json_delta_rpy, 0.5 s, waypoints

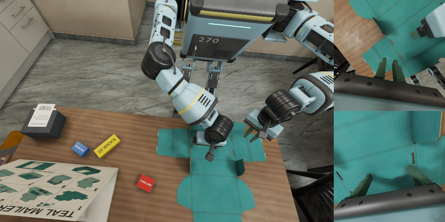R 566 -27 815, 0 0 -100, 3 -100 0, 100. L 537 140 906, 18 -1 -98, -69 -71 -12, 18. Base. Camera 782 -209 1497, -48 -1 -87, -10 99 4

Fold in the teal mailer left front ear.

{"right": {"position": {"x": -0.1, "y": -0.6, "z": -10.6}, "rotation": {"roll": 0.0, "pitch": 0.3, "yaw": 0.1}}, "left": {"position": {"x": -82.0, "y": 17.8, "z": -1.7}, "rotation": {"roll": 6.7, "pitch": -3.8, "yaw": -19.4}}, "base": {"forward": 0.0, "left": -0.1, "turn_left": 0.0}}
